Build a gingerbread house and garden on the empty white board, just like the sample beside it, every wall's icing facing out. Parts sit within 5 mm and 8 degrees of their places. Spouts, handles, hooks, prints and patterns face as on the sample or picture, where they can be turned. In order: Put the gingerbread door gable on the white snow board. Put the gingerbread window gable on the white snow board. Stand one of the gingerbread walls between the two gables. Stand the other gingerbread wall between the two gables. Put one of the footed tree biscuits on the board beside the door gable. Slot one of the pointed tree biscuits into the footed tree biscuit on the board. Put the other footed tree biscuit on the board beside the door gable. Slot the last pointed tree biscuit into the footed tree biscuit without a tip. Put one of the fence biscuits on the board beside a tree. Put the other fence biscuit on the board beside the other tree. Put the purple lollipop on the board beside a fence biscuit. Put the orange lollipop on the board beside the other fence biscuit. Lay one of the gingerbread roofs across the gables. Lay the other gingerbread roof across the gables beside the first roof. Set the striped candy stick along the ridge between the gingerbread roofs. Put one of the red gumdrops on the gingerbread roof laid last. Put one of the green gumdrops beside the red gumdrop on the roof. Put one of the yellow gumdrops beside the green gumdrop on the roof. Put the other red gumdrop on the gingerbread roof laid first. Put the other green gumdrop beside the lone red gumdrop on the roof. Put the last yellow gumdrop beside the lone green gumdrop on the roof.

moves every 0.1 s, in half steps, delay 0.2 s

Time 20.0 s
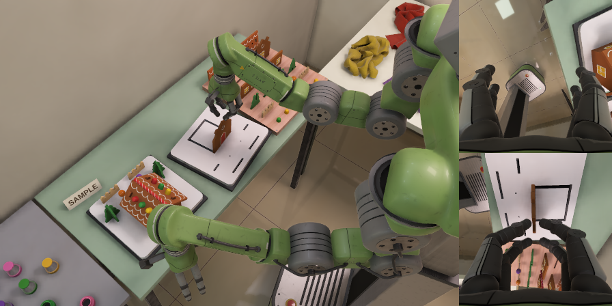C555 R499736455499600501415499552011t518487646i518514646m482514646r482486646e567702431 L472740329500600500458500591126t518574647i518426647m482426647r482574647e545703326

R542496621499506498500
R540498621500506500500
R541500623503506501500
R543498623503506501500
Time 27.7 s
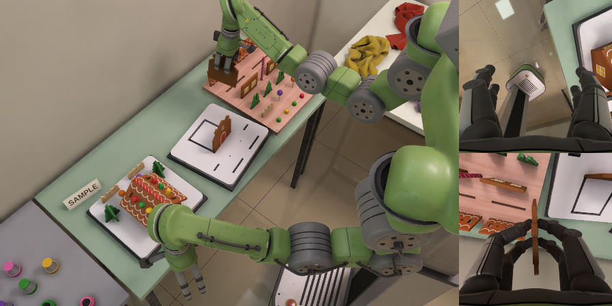C555 R498735498490599503465500406001t518491645i518508646m482509646r482491646e564695453 L472740330500600500458500591126t518574647i518426647m482426647r482574647e545703326

R465520434509430501500
R465520434509430501500
R465520434510430503500
R463520435511430502500
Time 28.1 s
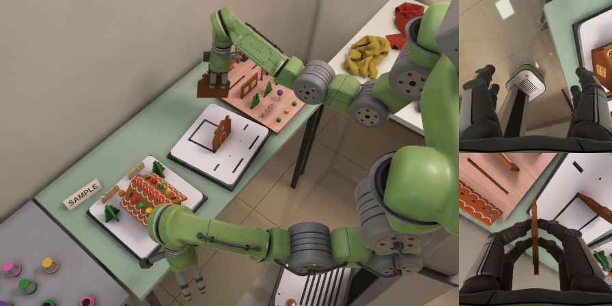C555 R490740485487599504514506401001t518491645i518508646m482509646r482491646e562698446 L472740329500600500458500591126t518574647i518426647m482426647r482574647e545703326

R463520435511430502500
R466520436511432502500
R470522443511438500500
R476522451509448501500
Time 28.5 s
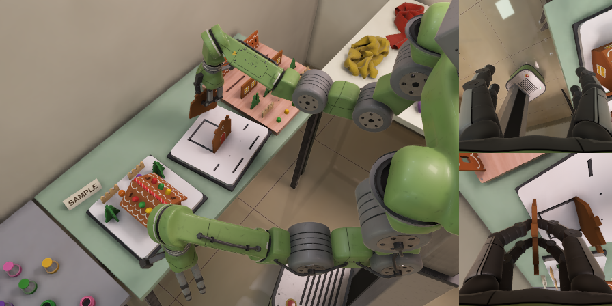C555 R482744472484599505559513421001t518491645i518508646m482509646r482491646e561700439 L472740329500600500458500591126t518574647i518426647m482426647r482574647e545703326

R481520466507464502500
R490520478504478500500
R497514491503488501500
R501508497
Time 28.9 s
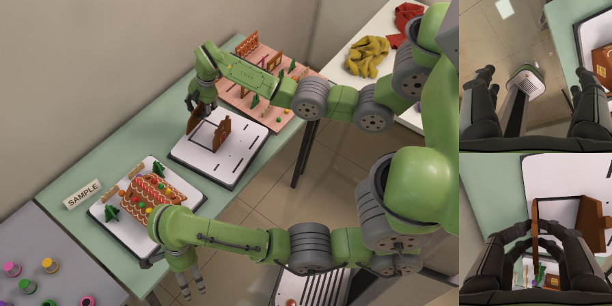C555 R476749463483598506582518445001t518491645i518508646m482509646r482491646e559702434 L472740329500600500458500591126t518574647i518426647m482426647r482574647e545703326

R504504500
hold
hold
hold
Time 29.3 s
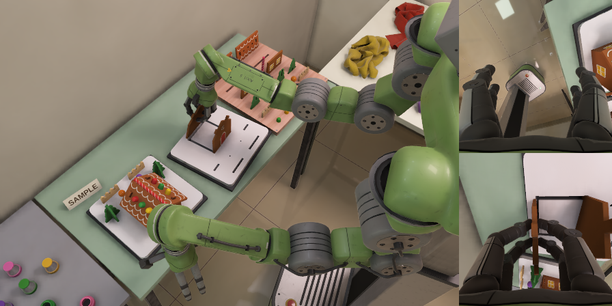C555 R476751462482598506584518448001t518491645i518508646m482509646r482491646e559703434 L472740329500600500458500591126t518574647i518426647m482426647r482574647e545703326

hold
hold
R503498503
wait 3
R503504501497502499500
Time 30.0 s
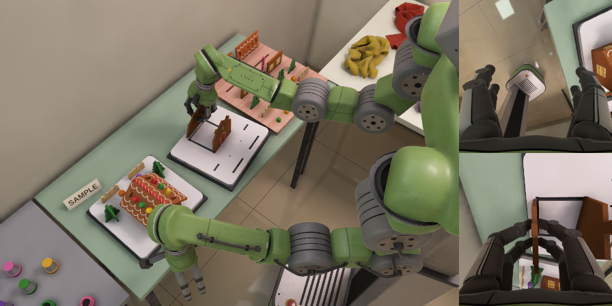C555 R476751462482598506584518448001t518491645i518508646m482509646r482491646e560703434 L472740329500600500458500591126t518574647i518426647m482426647r482574647e545703326

R501508502
R501508502
R502506499i500480490m500479489
R504506500
R506504500
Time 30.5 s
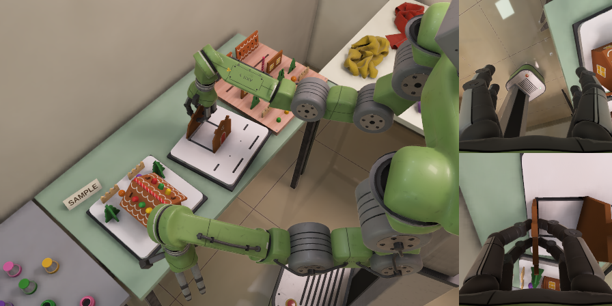C555 R476752463483598505583517447001t518491645i518508646m482509646r482491646e559703434 L472740329500600500458500591126t518574647i518426647m482426647r482574647e545703326

R508504499
R510504498
R510502503499500498500
R507502506496500495500
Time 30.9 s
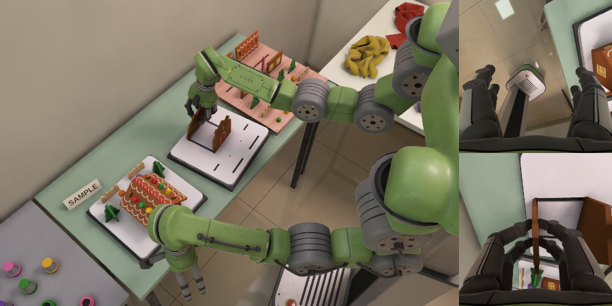C555 R477753463483598505583517447001t518491645i518508646m482509646r482491646e560704434 L472740329500600500458500591126t518574647i518426647m482426647r482574647e545703326

R499498509495500491500
R497500510493500488500
R492502512493500486500
R491504510492500484500
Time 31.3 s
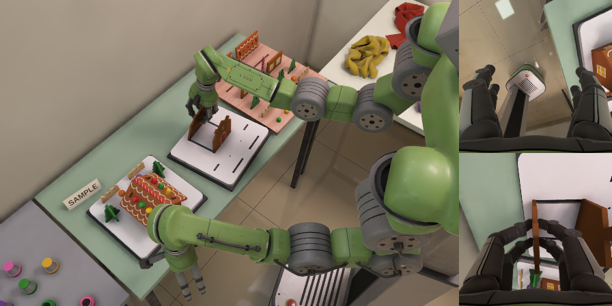C555 R477754463486599503584513447001t518491645i518508646m482509646r482492646e558702435 L472740329500600500458500591126t518574647i518426647m482426647r482574647e545703326

R489506506496500484500
R492508501501500487500
R495510498504500492500
R499510496503500497500
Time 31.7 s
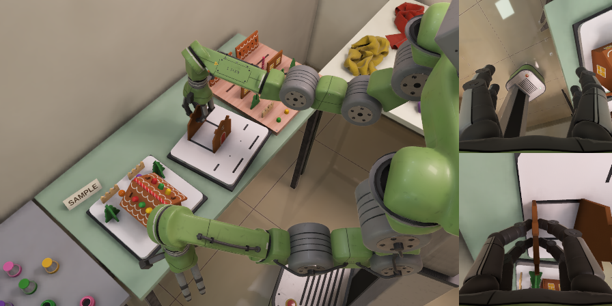C555 R475755464497600498585502447002t518491645i518509646m482509646r482492646e550695439 L472740329500600500458500591126t518574647i518426647m482426647r482574647e545703326

hold
R502502499502500499500
hold
hold
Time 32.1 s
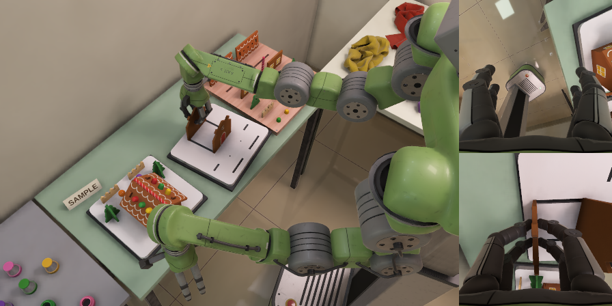C555 R474757464500600499585499447001t518491645i518508646m482509646r482492646e547693439 L472740329500600500458500591126t518574647i518426647m482426647r482574647e545703326

Rt500510496i500485493m500484492r500516493
Rt500503499i500495498m500494498r500506498
Rt500499500i500501500m500501500r500499500
Rt500499500m500501500r500499500
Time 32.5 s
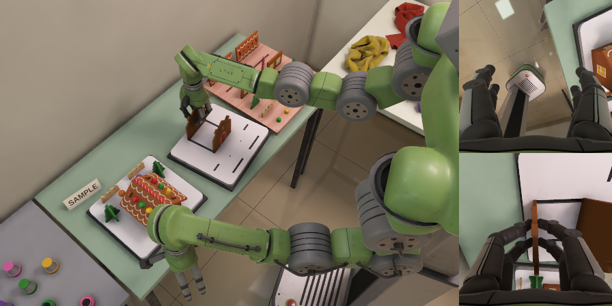C555 R474757464501600500585499447002t518491645i518509646m482509646r482492646e547693439 L472740329500600500458500591126t518574647i518426647m482426647r482574647e545703326

R504502500t500498500i500502500m500502500r500498500
hold
hold
hold
R502496499i500501500m500501500r500499500
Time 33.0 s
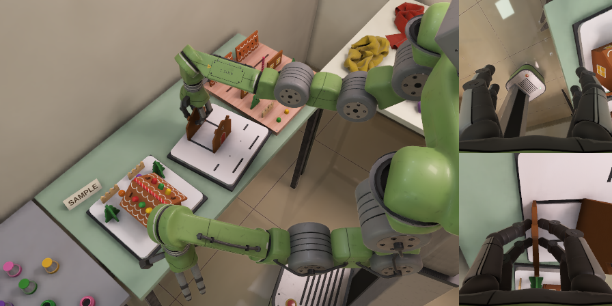C555 R474757464501600500585499447007t518488646i518511646m482511646r482489646e547693439 L472740329500600500458500591126t518574647i518426647m482426647r482574647e545703326

R502490499t500499500i500502500m500502500r500498500
R504482499t500498500
R504468499i500502500r500498500
R503456501
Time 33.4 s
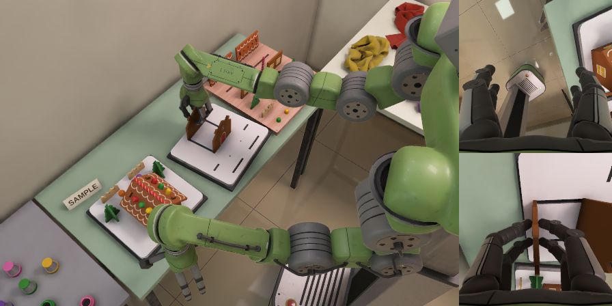C555 R474756464501600500585499447009t518488646i518512646m482513646r482488646e547693439 L472740329500600500458500591126t518574647i518426647m482426647r482574647e545703326

R503444503
R510438509m500501500
R524446523
R542462544500504500500
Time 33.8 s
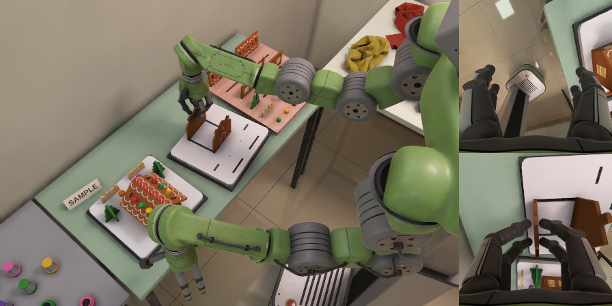C555 R474747464500600500585500447012t518486646i518514646m482514646r482486646e547689439 L472740329500600500458500591126t518574647i518426647m482426647r482574647e545703326

R564482568500506500500
R584498584500508500500
R600510593500512500500
R607516595500512500500
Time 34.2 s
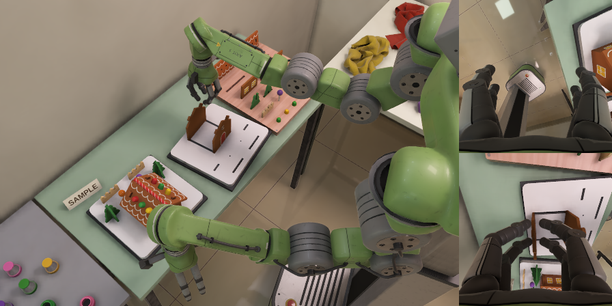C555 R483740475500600500583500445012t518486646i518514646m482514646r482486646e552688442 L472740329500600501458500591126t518574647i518426647m482426647r482574647e545703326

R609522594499512498500
R606524591501510497500
R595528584
R582530572502502499500
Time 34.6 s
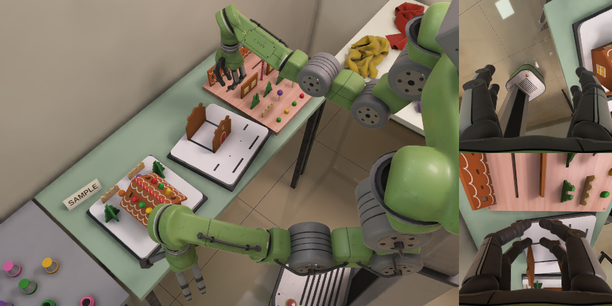C555 R502744492499600500579500439012t518486646i518514646m482514646r482486646e565693448 L472740330500600500458500591126t518574647i518426647m482426647r482574647e545703326

R560530553500502500500
R540528534
R521520516
R508512504
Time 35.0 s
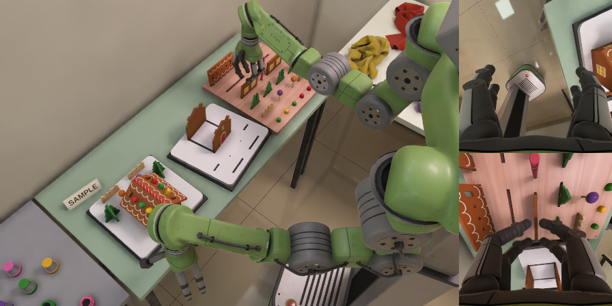C555 R520750508499600499577500436012t518486646i518514646m482514646r482486646e574697453 L472740330500600500458500591126t518574647i518426647m482426647r482574647e545703326

R501504497
hold
hold
hold
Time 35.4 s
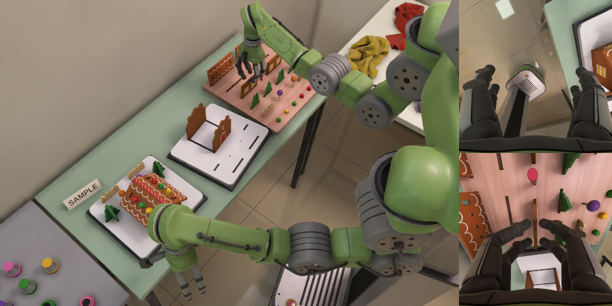C555 R521753509500600500577500436012t518486646i518514646m482514646r482486646e575699454 L472740330500600500458500591126t518574647i518426647m482426647r482574647e545703326

R501520497t500497500i500503500m500503500r500497500
R499542498
R501544497
R501528497503500501500
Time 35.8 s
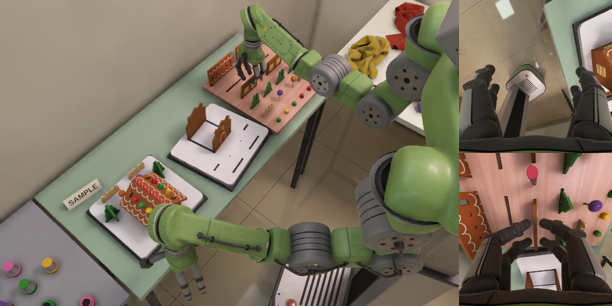C555 R521756509500600500577500436014t518485646i518515646m482515646r482485646e575699454 L472740330500600500458500591126t518574647i518426647m482426647r482574647e545703326

R502514499
hold
hold
hold
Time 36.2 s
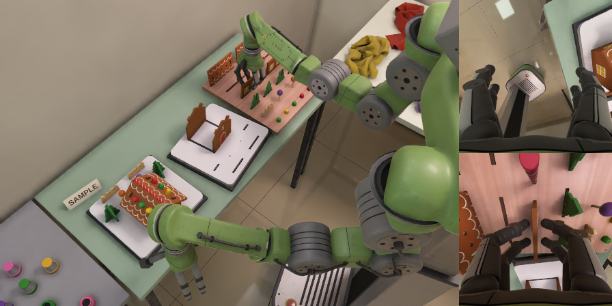C555 R521761509500600501577501436017t518483646i518517646m482517646r482483646e575703453 L472740330500600500458500591126t518574647i518426647m482426647r482574647e545703326

R501500497t500501500i500498500m500498500r500502500
R501502497t500503500i500496500m500496500r500504500
hold
R502500499t500503500i500496500m500496500r500505500
Rt500503500i500496500m500495500r500505500
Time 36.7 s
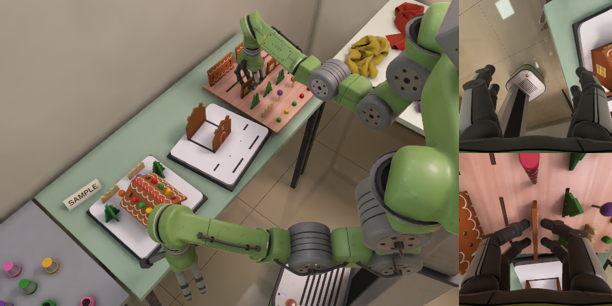C555 R521762509500600501577501436015t518484646i518515646m482516646r482485646e575703453 L472740330500600500458500591126t518574647i518426647m482426647r482574647e545703326

Rt500503500i500496500r500505500
Rt500503500i500496500m500495500r500505500
Rt500503501i500496500m500495500r500501500
Rt500504501i500501500m500500499
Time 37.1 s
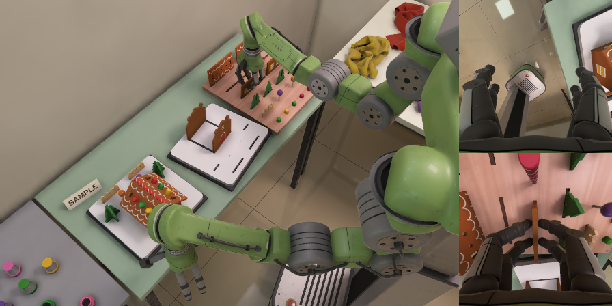C555 R521762509500600501577501436007t518488646i518511646m482511647r482490647e575703453 L472740330500600500458500591126t518574647i518426647m482426647r482574647e545703326

Rt500502499i500495498m500494497r500507497
Rt500508495i500486493m500486493r500516492
Rt500512492i500477488m500477488r500523488
Rt500514493i500477488m500477488r500523488
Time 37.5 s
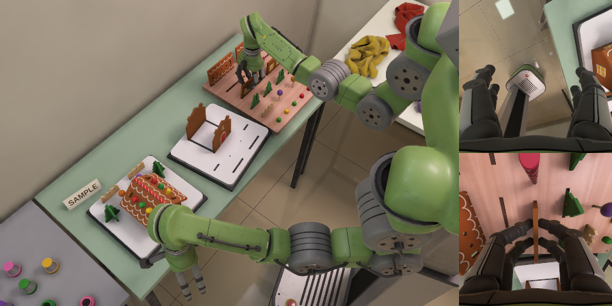C555 R521762509500600501577501436004t518490647i518510647m482510646r482491647e575703453 L472740330500600500458500591126t518574647i518426647m482426647r482574647e545703326

Ri500479489
Rm500478489
hold
R502494499
R502490499
R501482497
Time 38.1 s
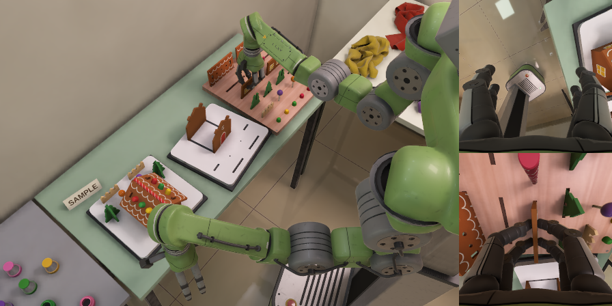C555 R521762509500600501577501436001t518491645i518508646m482509646r482491646e575703453 L472740330500600500458500591126t518574647i518426647m482426647r482574647e545703326

R501478497
R502472499
R501466497
R495460487500502500500
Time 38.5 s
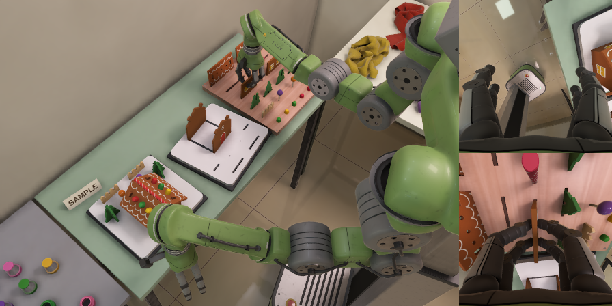C555 R521759509500600501577501436001t518491645i518508646m482509646r482491646e575702453 L472740330500600500458500591126t518574647i518426647m482426647r482574647e545703326

R488458473
R474452452499504498500
R460444432499508498500
R446440411502518499500
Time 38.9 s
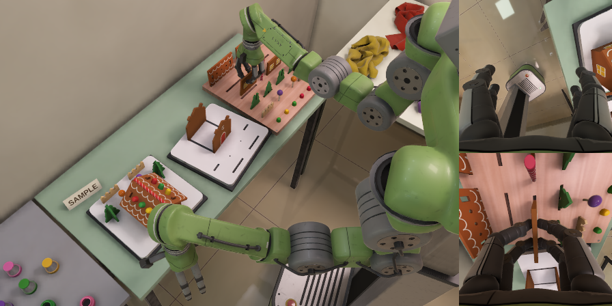C555 R520752507499600501576501435001t518491645i518508646m482509646r482491646e575699452 L472740330500600500458500591126t518574647i518426647m482426647r482574647e545703326

R439440397504528499500
R433446388504542499500
R433450386506556498500
R433456386506566498500
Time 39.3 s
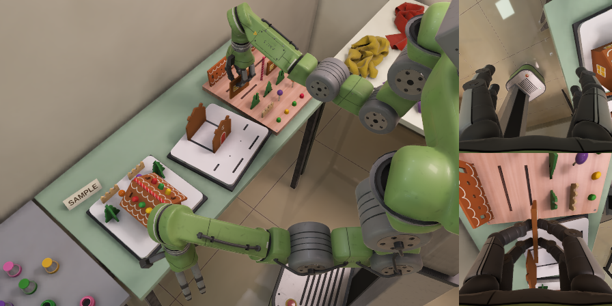C555 R509741490500600503568502427001t518491645i518508646m482509646r482491646e570695445 L472740330500600500458500591126t518574647i518426647m482426647r482574647e545703326

R432456384508572499500
R432458384508574499500
R432458384509574501500
R434462386510574503500
